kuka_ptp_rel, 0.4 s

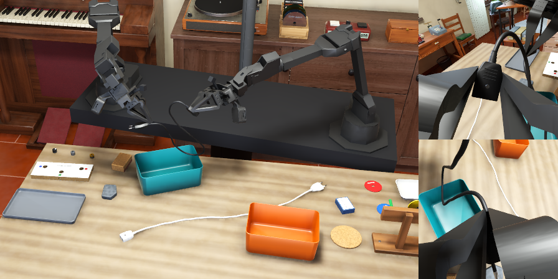R joints 23 16 79 38 64 83, 490 -166 258, 14 66 -74, 91 20 35, 4. L joints 56 20 83 101 -14 55, 461 -33 302, 72 -64 -26, -68 -59 -44, 24. Camera 1724 316 1137, -79 -19 -58, -25 97 2

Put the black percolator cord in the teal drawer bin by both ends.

R: PTP_REL {A1 5.30, A2 -2.62, A3 7.95, A4 0.26, A5 -11.11, A6 4.32}
R: GRIP(0.0)
L: PTP_REL {A1 0.81, A2 8.99, A3 -18.49, A4 33.53, A5 -14.16, A6 -37.99}
L: GRIP(13.6)
